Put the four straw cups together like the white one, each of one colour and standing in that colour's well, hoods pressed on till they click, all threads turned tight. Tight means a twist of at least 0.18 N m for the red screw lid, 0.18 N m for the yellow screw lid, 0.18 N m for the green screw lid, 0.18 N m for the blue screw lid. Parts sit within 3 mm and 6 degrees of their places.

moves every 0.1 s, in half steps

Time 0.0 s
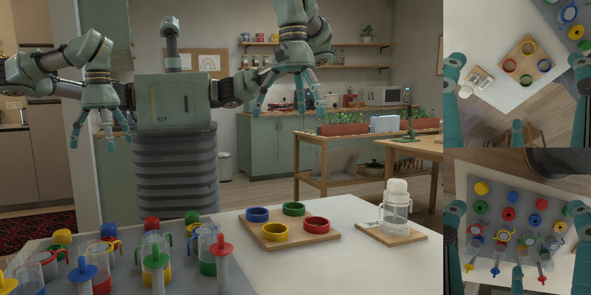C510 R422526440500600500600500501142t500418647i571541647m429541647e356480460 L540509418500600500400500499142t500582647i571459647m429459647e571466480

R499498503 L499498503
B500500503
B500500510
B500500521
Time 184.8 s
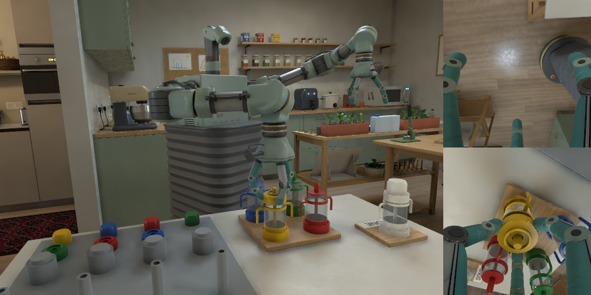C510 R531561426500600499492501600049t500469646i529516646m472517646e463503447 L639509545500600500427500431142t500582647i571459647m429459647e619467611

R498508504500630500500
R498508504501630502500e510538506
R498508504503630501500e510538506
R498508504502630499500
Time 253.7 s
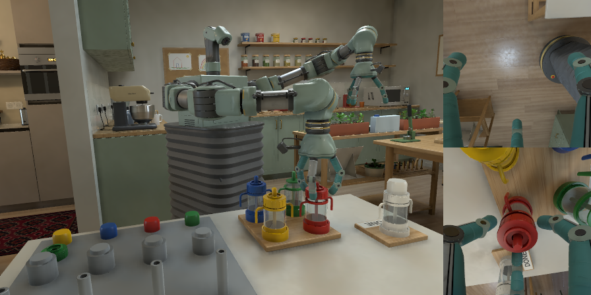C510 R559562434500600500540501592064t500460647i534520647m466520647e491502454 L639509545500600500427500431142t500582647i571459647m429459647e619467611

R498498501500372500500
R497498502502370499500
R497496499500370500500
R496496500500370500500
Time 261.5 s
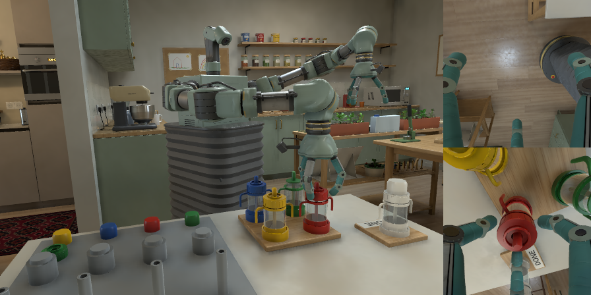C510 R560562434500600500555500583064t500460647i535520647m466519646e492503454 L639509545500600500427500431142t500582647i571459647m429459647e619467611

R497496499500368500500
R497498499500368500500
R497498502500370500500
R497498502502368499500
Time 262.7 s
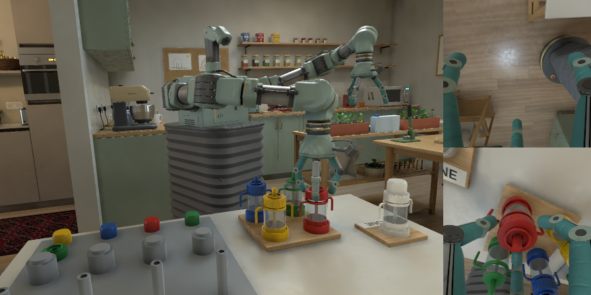C510 R560562434500600500403499475064t500460647i535520647m466519646e492495455 L639509545500600500427500431142t500582647i571459647m429459647e619467611

R496496500502368499500
R497496499500368500500
R497496502500368500500
R498498504500368500500
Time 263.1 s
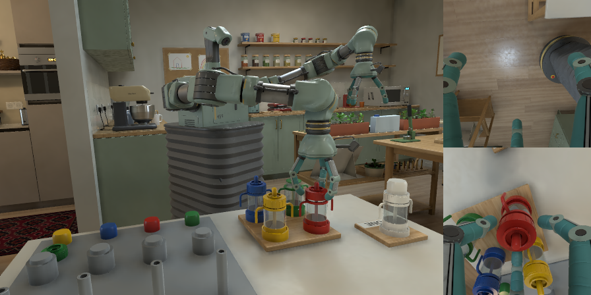C510 R560562434500600500451500413064t500460647i535520647m466519646e492493455 L639509545500600500427500431142t500582647i571459647m429459647e619467611

R497498502500368500500
R498498501500368500500
R497498499500394500500
R497498502502436499500
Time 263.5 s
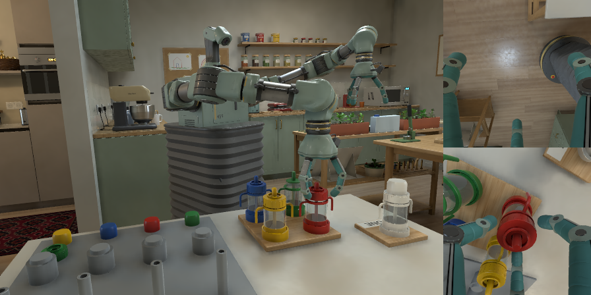C510 R560562434500600500526500403064t500460647i535520647m466519646e493491455 L639509545500600500427500431142t500582647i571459647m429459647e619467611

hold
hold
R498498501500500500500
hold
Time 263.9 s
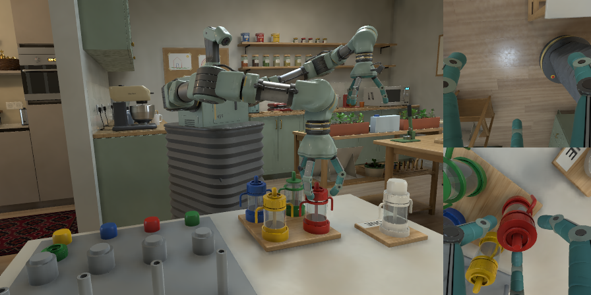C510 R560562434500600500536500407064t500460647i535520647m466519646e492491455 L639509545500600500427500431142t500582647i571459647m429459647e619467611

hold
R496498500
hold
hold
hold
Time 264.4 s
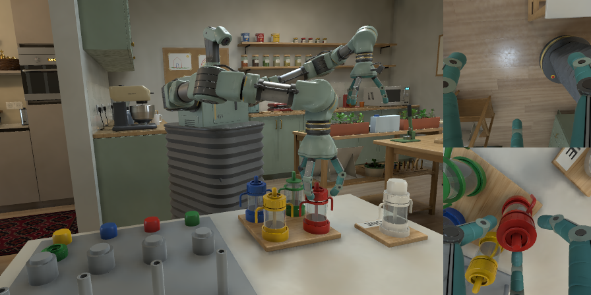C510 R560562434500600500536500407064t500460647i535520647m466519646e493491455 L639509545500600500427500431142t500582647i571459647m429459647e619467611

hold
Rt500509500i493495500m507496501
Rt500504499i495497499m504498500
Rt500517495i480488493m520489493
R496496500t500529488i465480481m534480481
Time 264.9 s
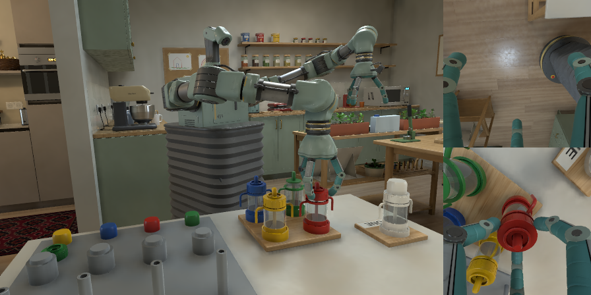C510 R560562434500600500536500407051t500466646i529517646m471517646e493491455 L639509545500600500427500431142t500582647i571459647m429459647e619467611

Rt500538480i457475469m543475469
Ri458476470m542476470
R495502503t500536481m541476471
R495510503
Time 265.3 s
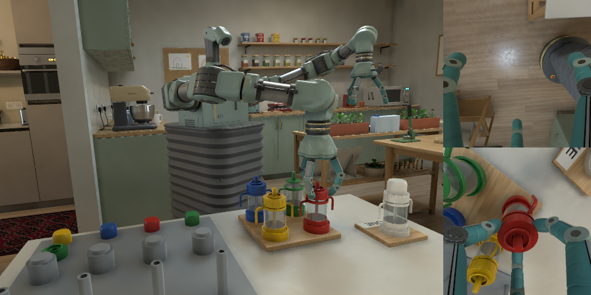C510 R559562434500600500536500407048t500469645i528517645m473516645e492491455 L639509545500600500427500431142t500582647i571459647m429459647e619467611

R493514504500524500500t500535482i458474470
R495512503500566500500
R497510502500604500500
R496510500501624502500
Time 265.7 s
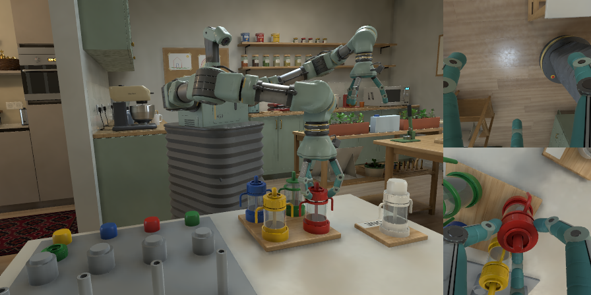C510 R559563434501600500506500400048t500469645i528517645m473516645e492492455 L639509545500600500427500431142t500582647i571459647m429459647e619467611

R496510500501630502500
R496510500501630502500e505528501
R496510500500630500500e504530500
R494510501500630500500e504524500
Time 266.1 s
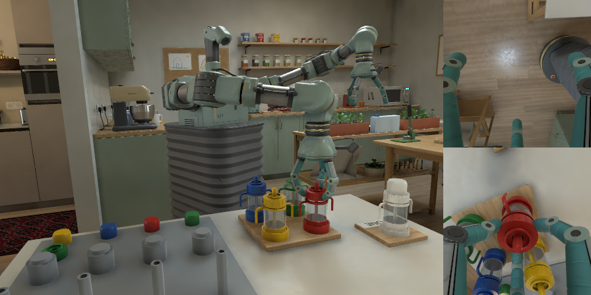C510 R559563434500600500434500425048t500468645i528517645m473516645e492495454 L639509545500600500427500431142t500582647i571459647m429459647e619466611

R494510501500632500500e503518501
R494508501501632502500e505518501
R494510501501632502500e507522505
R494508501501630502500e506522503
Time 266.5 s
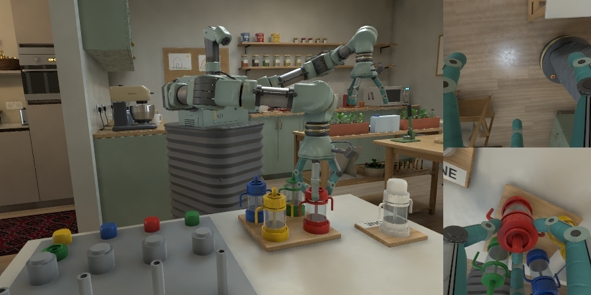C510 R559563434500600500400500494048t500468645i528517645m473516645e492496454 L639509545500600500427500431142t500582647i571459647m429459647e619467611

R494508501500630500500e505522501
R494508501500632500500e504524502
R494508501500632500500
R494508501501632502500
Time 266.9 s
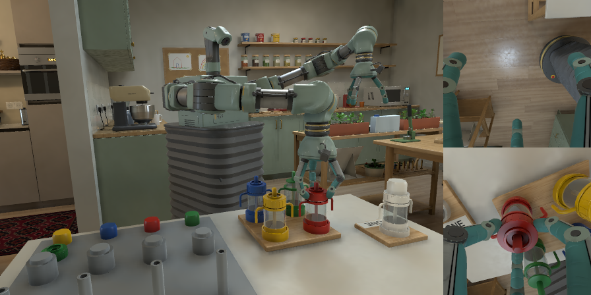C510 R559563434500600500425501567048t500468645i528517645m473516645e491499454 L639509545500600500427500431142t500582647i571459647m429459647e619467611

R494508501501630502500
R494508501501630502500i459474471
R494508501500630500500
R494506501500632500500
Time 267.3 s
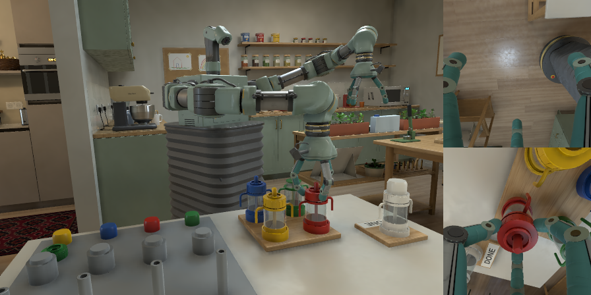C510 R559563434500600500494500600048t500468645i528517645m473516645e491501454 L639509545500600500427500431142t500582647i571459647m429459647e619467611

R495510503500614500500
R493514504501584502500
R493520504501554502500
R493524504501538502500
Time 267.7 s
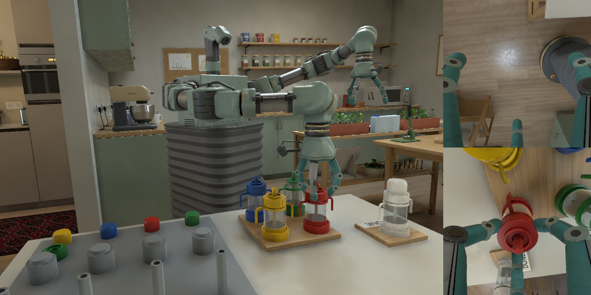C510 R559563434500600500546500589048t500468645i528517645m473516645e491504454 L639509545500600500427500431142t500582647i571459647m429459647e619467611

R493526504501534502500
R493526504501532502500i458476471m541476471
R493526504501534502500
R493526504501534502500
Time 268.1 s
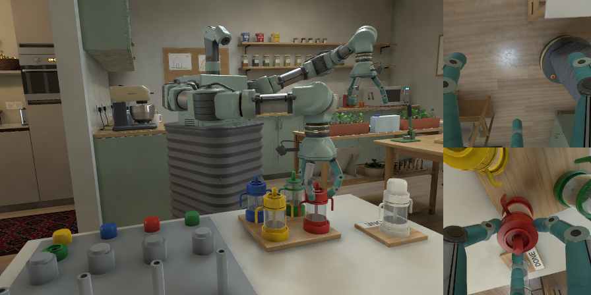C510 R559564434501600499564500577048t500468645i528516645m473517645e491505454 L639509545500600500427500431142t500582647i571459647m429459647e619467611

R497500499500500500500
hold
hold
hold
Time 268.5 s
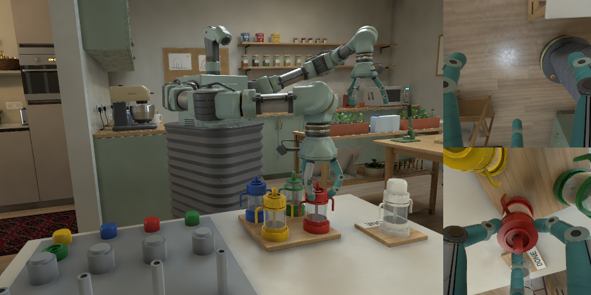C510 R560563434500600499564500577048t500468645i528517645m473516645e491504454 L639509545500600500427500431142t500582647i571459647m429459647e619467611

hold
R497498502i459474471m542477471
hold
hold
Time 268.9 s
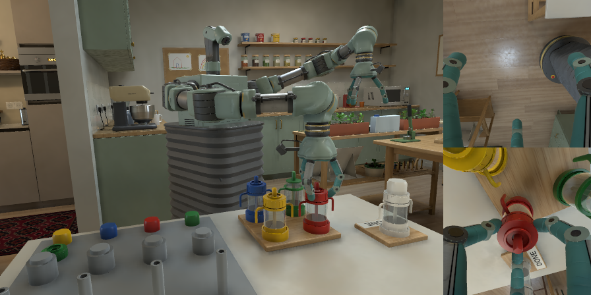C510 R560563434500600499564500577048t500468645i528517645m473516645e491504454 L639509545500600500427500431142t500582647i571459647m429459647e619467611

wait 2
Rt500521492i474484488m526485488
R497500499t500502500i497498500m503498500
Rt500499500i501500500m499500500
R497502499t500498500i502501500m499501500
Rt500497500i502501500m498501500
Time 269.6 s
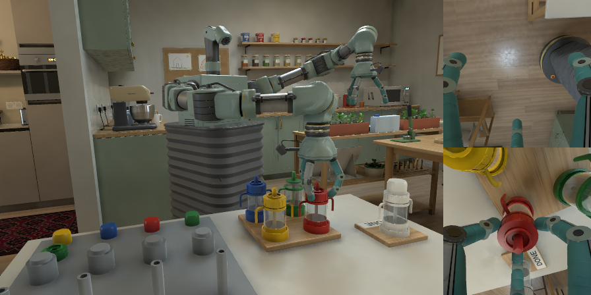C510 R560563434501600499564500577054t500465646i531518646m471518646e491504454 L639509545500600500427500431142t500582647i571459647m429459647e619467611

Rt500497500i502501500m498501500
Rm498501500
hold
Rt500499500m498501500
Rt500498500i501501500m498501500
Ri502501500m498501500
Ri502501501m498501501
Rt500499501
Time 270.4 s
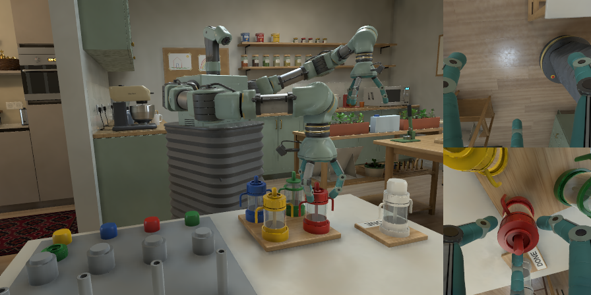C510 R560564434501600499564500577061t500461646i534520646m467520646e491504454 L639509545500600500427500431142t500582647i571459647m429459647e619467611

hold
R497488502
R497470502
R494450501
R487438501
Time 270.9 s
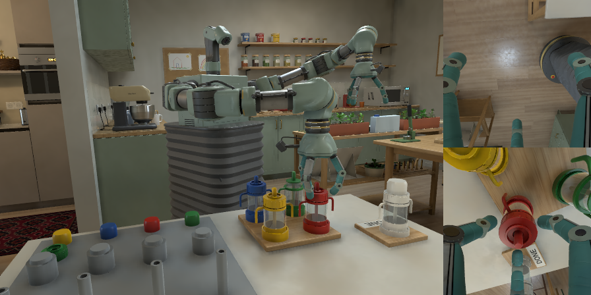C510 R559560434501600499564500577064t500460647i535520647m466520647e491502454 L639509545500600500427500431142t500582647i571459647m429459647e619467611

R467436499500496500500
R436446493500488500500
R403458489500478500500
R377472484500470500500
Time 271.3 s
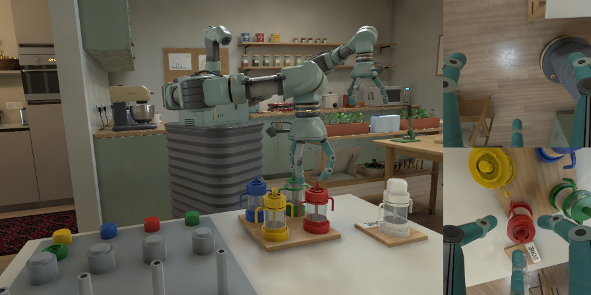C510 R551550433501600499560501580064t500460647i535520647m466520647e481496450 L639509545500600500427500431142t500582647i571459647m429459647e619467611

R365484484502464499500
R361492484503462501500
R363496483501462502500
R363500483501464502500
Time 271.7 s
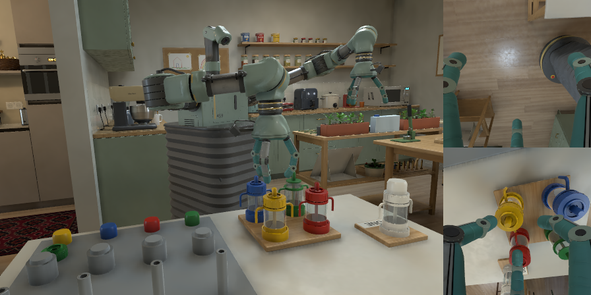C510 R527548429501600499540500592064t500460647i535520647m466520647e457494446 L639509545500600500427500431142t500582647i571459647m429459647e619467611

R364504485501464502500
R364508485500464500500
R364508485500464500500
R364510485500464500500
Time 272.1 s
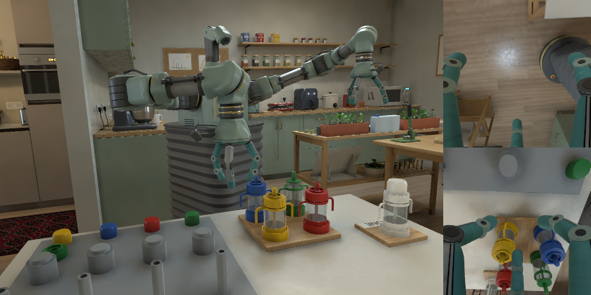C510 R503550426501600499519501598064t500460647i535520647m466520647e435494448 L639509545500600500427500431142t500582647i571459647m429459647e619467611

R364512485501464502500
R365514484501464502500
R365516484501464502500
R365516484500462500500
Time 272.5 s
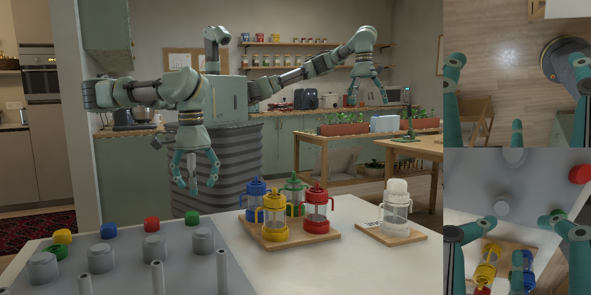C510 R479553423501600500497500600064t500460647i535520647m466520647e415495455 L639509545500600500427500431142t500582647i571459647m429459647e619467611

R365518484498462501500
R365520484498462501500
R366522485498464501500
R366524485500464500500
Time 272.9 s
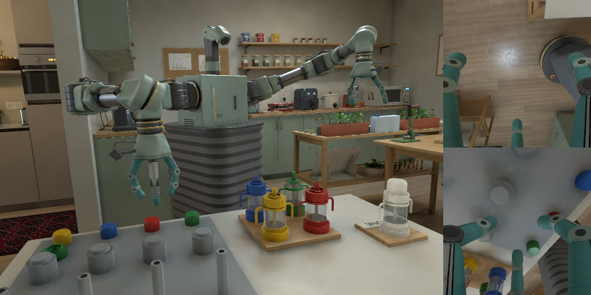C510 R455557420501600500474501597064t500460647i535520647m466520647e399497465 L638509545500600500427500431142t500582647i571459647m429459647e619467611

R368524484500464500500
R368526484501464502500
R369528486499462503500
R369532486498462501500
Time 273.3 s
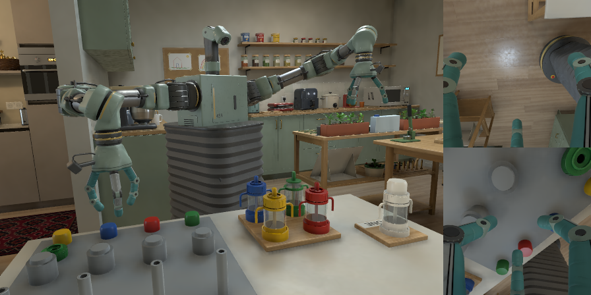C510 R431562417501600500454500589064t500460647i535520647m466520647e389498474 L638509544500600500427500431142t500582647i571459647m429459647e619467611

R371534485498462501500
R373536484498464501500
R382538488498466501500e487504517
R397538491500472500500e492506510
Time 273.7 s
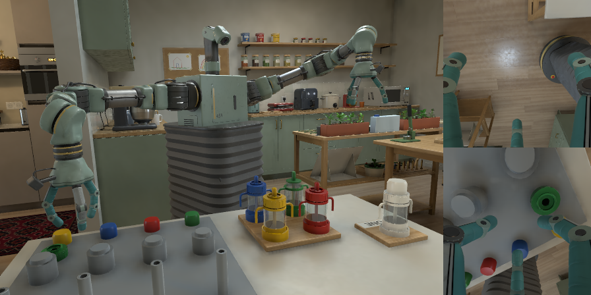C510 R409569414501600500435500576064t500460647i535520647m466520647e384497479 L638509544500600500427500431142t500582647i571459647m429459647e619467610

R417534493500480500500e498510504 Le500502496
R440526493
R463518496498496501500
R481510499
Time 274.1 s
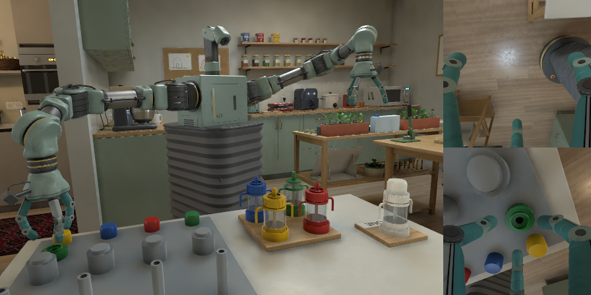C510 R397574413501600500429500570064t500460647i535520647m466520647e383499480 L638509544500600500427500431142t500582647i571459647m429459647e619467610

hold
hold
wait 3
R505494504
R506494506
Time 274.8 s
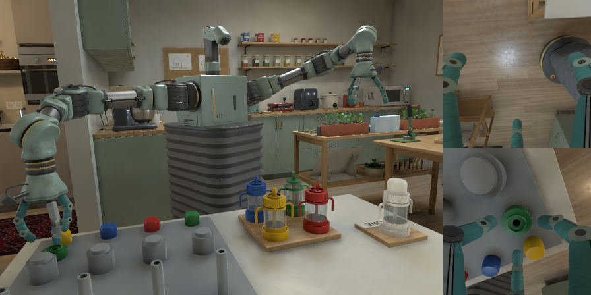C510 R396575412500600500429500570064t500460647i535520647m466520647e383499480 L638509544500600500427500431142t500582647i571459647m429459647e619467610

hold
R502496503
hold
hold
R499514503
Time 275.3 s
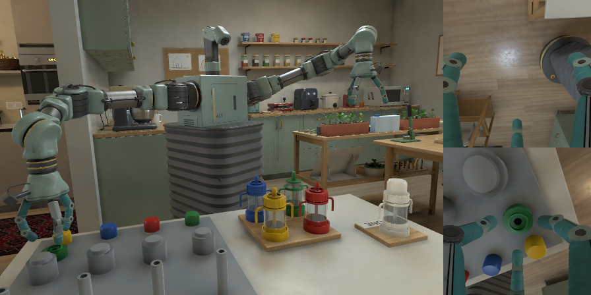C510 R396575413500600500429500570064t500460647i535520647m466520647e383499480 L638509544500600500427500431142t500582647i571459647m429459647e619467610

R498532501
R498546501
R498546501
R499538503
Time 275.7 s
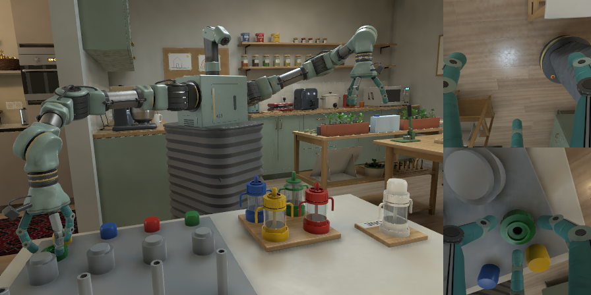C510 R396583413500600500429500570064t500460647i535520647m466520647e385499478 L638509544500600500427500431142t500582647i571459647m429459647e619467610

R499528503
hold
R499504503
hold
